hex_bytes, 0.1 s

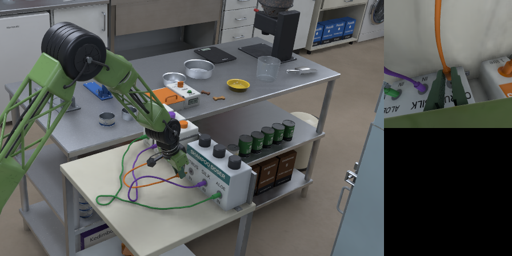R 48 1007 1432, 31 92 24, -61 0 79, 14. Base. Camera 1053, 4 49 87, 100 -9 0

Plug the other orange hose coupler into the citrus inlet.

7F4803809800800800FFF800800800
